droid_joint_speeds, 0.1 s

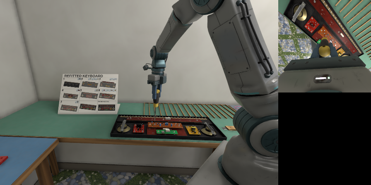R joints -34 22 -52 110 21 57 -34, 500 -64 205, 0 0 -100, 12 -99 0, 31. Torso joints 494. Base. Camera 45 465 445, 71 -63 -30, -66 -75 1

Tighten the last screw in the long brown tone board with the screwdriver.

[0.27, -0.12, 0.37, 0.01, -0.21, -0.08, -2.00, 0.80, -0.003, 0.000, 0.000, 0.00]
